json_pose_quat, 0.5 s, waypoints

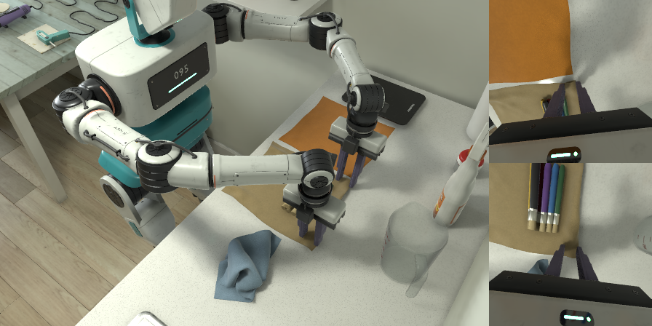R 591 -52 933, -1 8 -100, 100 3 0, 29. L 565 155 932, 0 -8 -100, 100 4 0, 29. Base. Camera 864 -595 1837, -44 51 -74, 77 64 -3
{"right": {"position": [0.591, -0.052, 0.933], "rotation": [0.029, -0.694, -0.719, -0.027], "gripper": 0.029}, "left": {"position": [0.565, 0.155, 0.932], "rotation": [0.029, 0.694, 0.719, -0.030], "gripper": 0.029}, "base": [0.000, 0.000, 0.000]}

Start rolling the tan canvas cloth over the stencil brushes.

{"right": {"position": [0.587, -0.050, 0.923], "rotation": [0.030, -0.694, -0.719, -0.026]}, "left": {"position": [0.565, 0.153, 0.925]}}
